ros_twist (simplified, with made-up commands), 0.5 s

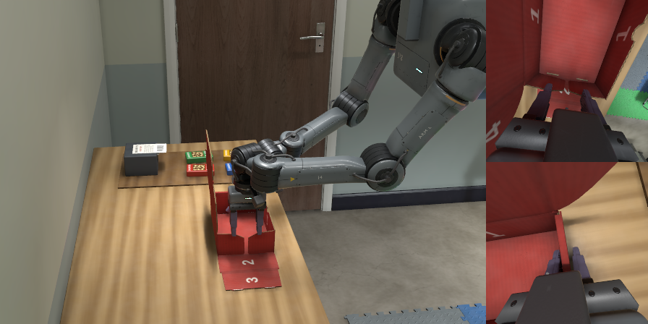R 555 -124 23, 51 -9 -86, -2 -100 9, 24. L 543 110 83, 1 0 -100, -100 1 -1, 57. Base. Camera 753 1520 948, -13 -90 -42, -99 14 1

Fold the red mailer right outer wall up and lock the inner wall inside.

right_twist: {linear: {x: 0.002, y: 0.000, z: 0.002}, angular: {x: -0.01, y: 0.00, z: 0.00}}
right_gripper: {position: 0.022}
left_twist: {linear: {x: 0.004, y: 0.000, z: 0.006}, angular: {x: 0.00, y: 0.00, z: -0.01}}
left_gripper: {position: 0.069}
cmd_vel: {linear: {x: 0.000, y: 0.000}, angular: {z: 0.000}}
